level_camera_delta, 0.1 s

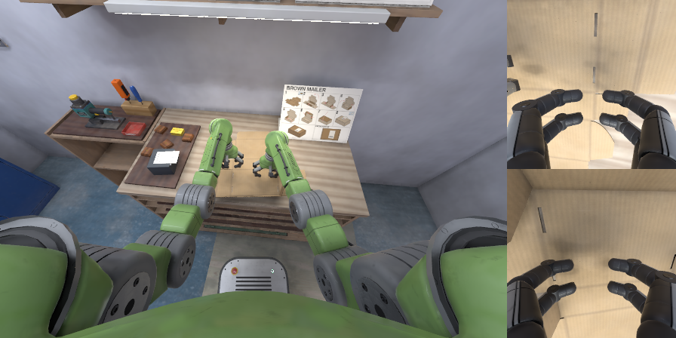R 64 751 468, -13 99 0, -99 -13 -1, 44, tips 19 -30 130, 18 30 131, -18 30 131, -18 -30 130. L -107 722 505, 9 100 0, -100 9 -1, 25, tips 19 21 130, 18 -19 131, -18 -19 131, -18 19 130. Base. Head 0 57. Camera 779, 0 83 55, 100 -1 0

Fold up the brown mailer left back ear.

R481519503500500486500t500500500i500499501m500500500r500500500 L455510520500500493487t500493497i500513494m500513494r500487494 B500500500 E500500
